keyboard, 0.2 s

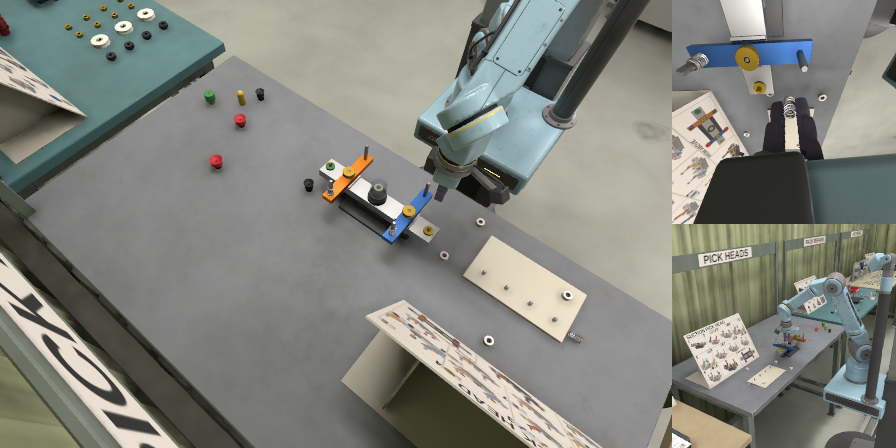R 201 639 441, -1 100 0, 49 0 87, 12. Base. Camera 775, 1 86 50, 100 -1 0

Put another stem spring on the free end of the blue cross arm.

> a12 r10 w22 x11
